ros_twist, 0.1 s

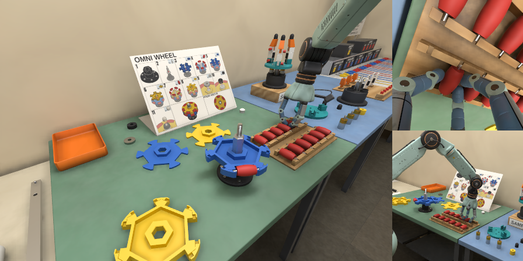R 378 -330 32, 2 17 -98, 16 97 18, 21, tips 0 -31 148, 10 7 147, -10 7 147. Base. Camera 183 350 376, 62 -60 -51, -71 -71 -2

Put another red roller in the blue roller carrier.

twist: {linear: {x: 0.004, y: -0.008, z: 0.110}, angular: {x: 0.00, y: 0.00, z: 0.00}}
gripper: {position: 0.006}
thumb: {thumb_x: 0.000, thumb_y: 0.000, thumb_z: 0.000}
index: {index_x: 0.000, index_y: 0.000, index_z: 0.000}
middle: {middle_x: -0.010, middle_y: 0.000, middle_z: 0.011}
cmd_vel: {linear: {x: 0.000, y: 0.000}, angular: {z: 0.00}}
